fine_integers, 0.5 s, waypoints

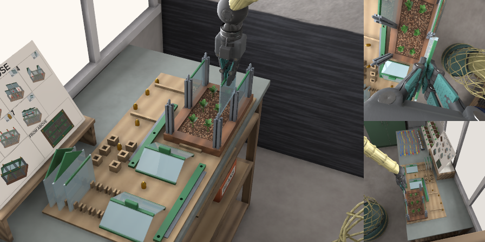R 529 -385 268, 0 0 -100, -89 45 0, 3. Camera 701 896 1188, -2 -76 -65, -100 3 -1
52922,-38530,26773,-16477,26739,36,329

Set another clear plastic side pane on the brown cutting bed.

52887,-38568,25755,-16473,26738,34,1
